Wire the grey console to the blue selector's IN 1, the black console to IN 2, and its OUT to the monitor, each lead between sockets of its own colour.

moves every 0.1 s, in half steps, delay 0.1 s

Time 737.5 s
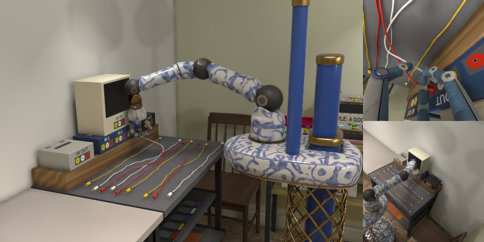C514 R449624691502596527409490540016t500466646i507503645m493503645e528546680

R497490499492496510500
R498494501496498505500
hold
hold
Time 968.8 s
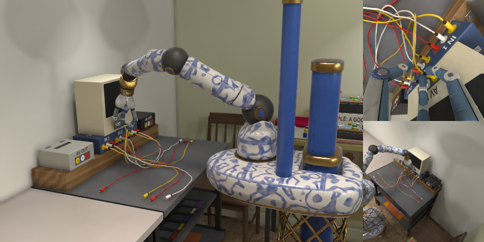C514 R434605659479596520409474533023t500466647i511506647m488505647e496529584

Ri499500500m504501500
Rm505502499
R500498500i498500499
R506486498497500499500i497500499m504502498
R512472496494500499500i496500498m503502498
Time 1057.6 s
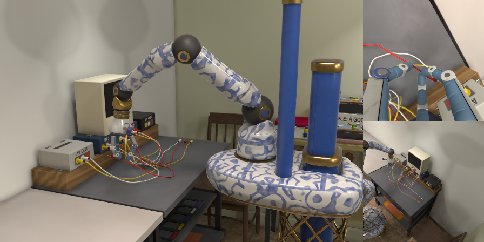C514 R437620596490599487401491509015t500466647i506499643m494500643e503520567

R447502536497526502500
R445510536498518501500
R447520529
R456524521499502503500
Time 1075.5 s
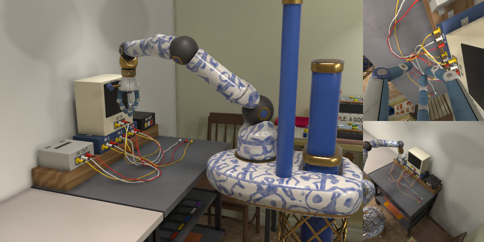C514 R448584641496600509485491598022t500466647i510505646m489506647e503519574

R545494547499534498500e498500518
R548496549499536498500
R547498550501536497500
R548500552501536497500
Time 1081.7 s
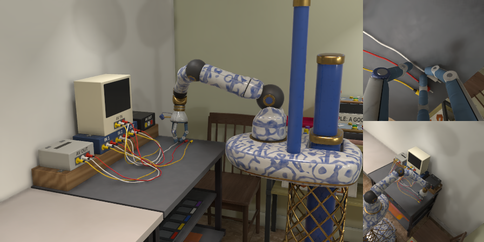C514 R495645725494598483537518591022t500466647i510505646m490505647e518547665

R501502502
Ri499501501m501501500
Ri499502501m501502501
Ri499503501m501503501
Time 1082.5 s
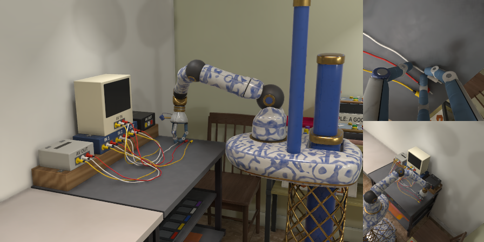C514 R495645726494598483537518591018t500466647i508504646m492504646e518548666

Ri489496494m511496494
Ri491500496m509499496
Rm509500496
hold
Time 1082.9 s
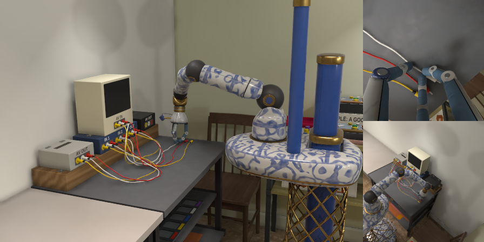C514 R495645726494598483537518591017t500466647i508501645m492502645e518548666

hold
hold
hold
R499486498504498499500
R501472497508494497500e495486475
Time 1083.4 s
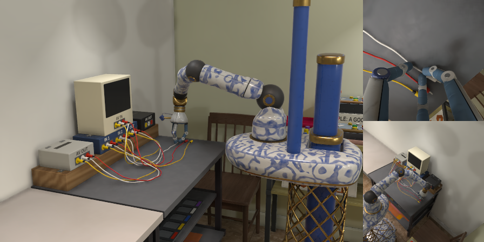C514 R495644726494599485536517592017t500466647i508502645m492502645e518547665

R501468497511484498500
R501472497512474496500
R501472497514470495500
R498472497515468497500
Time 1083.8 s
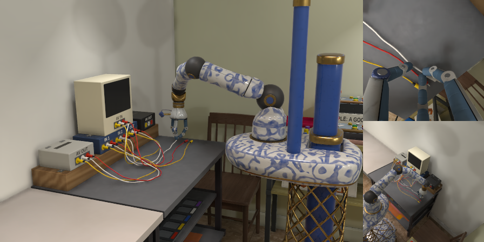C514 R495638725498600493520507598017t500466647i508502645m492502645e517542658

R498474497515466497500
R498474497515466497500
R496474498514466500500
R493476497512466499500e503482473
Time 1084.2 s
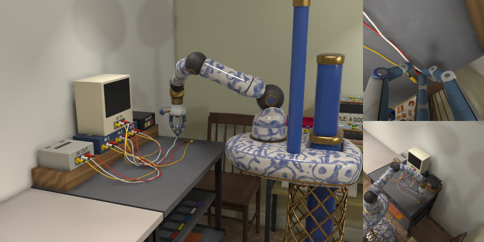C514 R495632725499600504494496600017t500466647i508502645m492502645e518536651

R492478498507466500500e505484482
R492478498506464501500e508482490
R490478500503464501500
R487478499502464499500
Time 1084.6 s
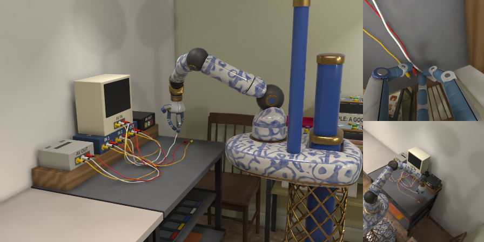C514 R492627725497600508467491594017t500466647i508502645m492502645e519533649

R486480500500464500500
R487480499500464500500
R486482500500464500500
R484482501500464500500
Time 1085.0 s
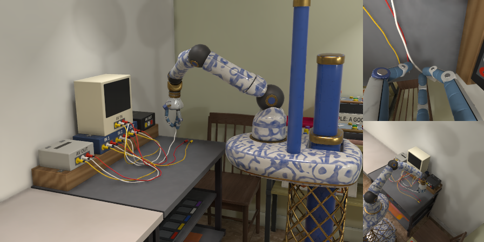C514 R489623725495600508442491581017t500466647i508502645m492502645e522529650

R482484502498464501500
R481484504500464500500
R476488504500464500500
R475492505500464500500e499508516
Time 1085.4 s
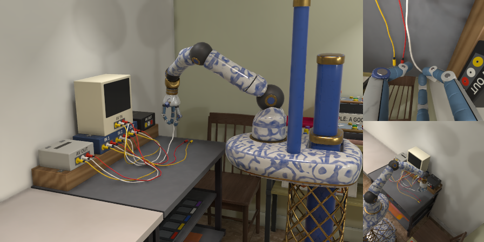C514 R484620725493600506422491562017t500466647i508502645m492502645e523528654

R474498508500464500500e495514518
R474502511500464500500
R476508511500468500500
R476510511500472500500
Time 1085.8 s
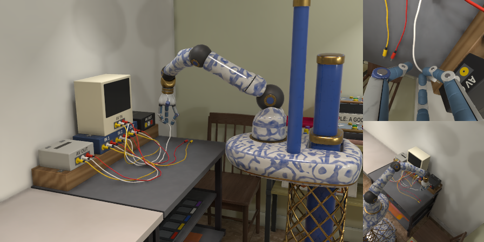C514 R479620727492600504408491539017t500466647i508502645m492502645e522532658

R472514512500480500500
R469518514498488501500
R470518513
R476514511501500502500
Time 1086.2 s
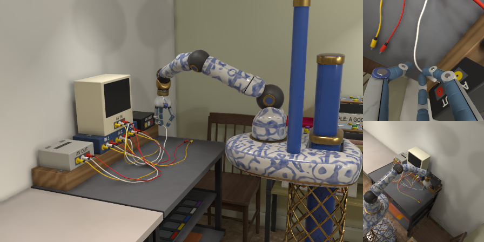C514 R472624730492600502405492529017t500466647i508502645m492502645e521539664

R486508505
hold
hold
hold
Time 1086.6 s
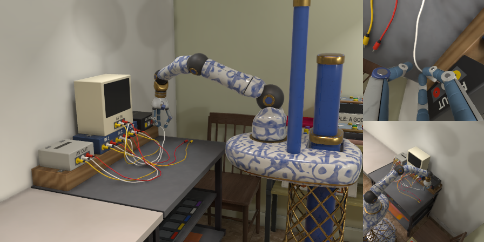C514 R471625731492600502405491530017t500466647i508502645m492502645e521540665

hold
R494498502500494500500
R488496504502488499500
R488498504
R488500504500498500500
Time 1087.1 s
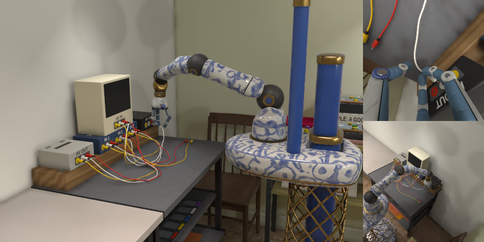C514 R469624731492600503403491525017t500466647i508502645m492502645e520542666

R491500504
R493500505
hold
hold
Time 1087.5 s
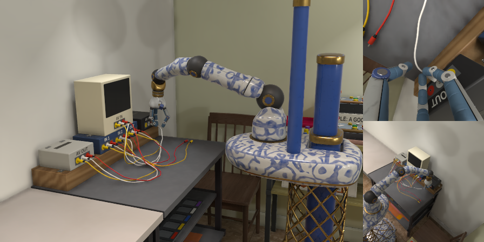C514 R467624732492600502403492524017t500466647i508502645m492502645e520544668

hold
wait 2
R497496499499504503500
R497494499502508506500
R496494498503508508500
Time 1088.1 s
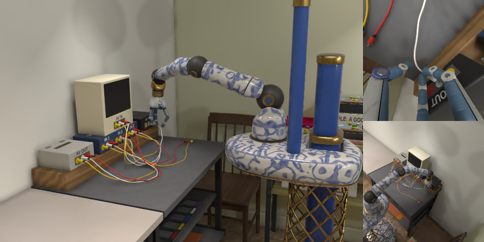C514 R467624732490600503404490526017t500466647i508502645m492502645e520542667

R496494498502506506500
hold
hold
hold
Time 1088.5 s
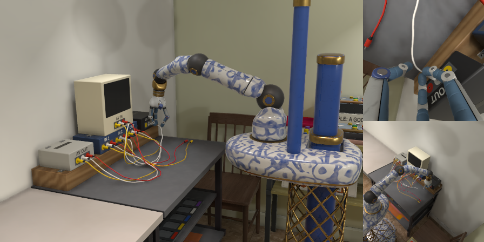C514 R466623732487599504406487530017t500466647i508501645m492501645e521541666

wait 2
R496498501502504503500
R494496502504508509500
R489494502505508518500
R488498504508504526500e507468478
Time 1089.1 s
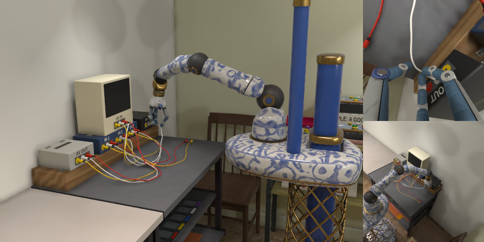C514 R465623732483598506407481533016t500466647i508500645m493500645e521537664

R486500505511502526500e511466480
R486502505511502526500e516468491
R486504507511500526500
R484504509510500525500
